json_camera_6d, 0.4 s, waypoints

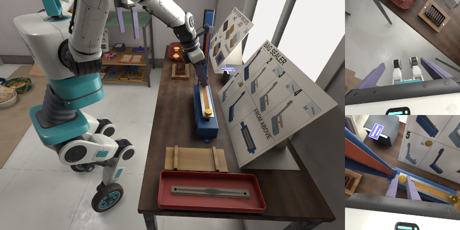R 135 -146 781, 38 64 67, 20 65 -73, 26. L -226 -426 927, -1 75 66, 67 49 -56, 128. Base. Camera 504, 1 -75 -66
{"right": {"position": [0.135, -0.146, 0.781], "rotation": [0.904, -0.412, -0.118, 0.200, 0.649, -0.734], "gripper": 0.026}, "left": {"position": [-0.226, -0.426, 0.927], "rotation": [0.743, -0.438, 0.506, 0.669, 0.494, -0.555], "gripper": 0.128}, "base": [0.000, 0.000, 0.000]}

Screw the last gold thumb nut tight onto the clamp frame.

{"right": {"position": [0.137, -0.145, 0.780], "rotation": [0.794, -0.599, 0.104, 0.515, 0.572, -0.639], "gripper": 0.041}, "left": {"position": [-0.226, -0.426, 0.927], "rotation": [0.743, -0.437, 0.506, 0.669, 0.494, -0.555], "gripper": 0.128}, "base": [0.000, 0.000, 0.000]}
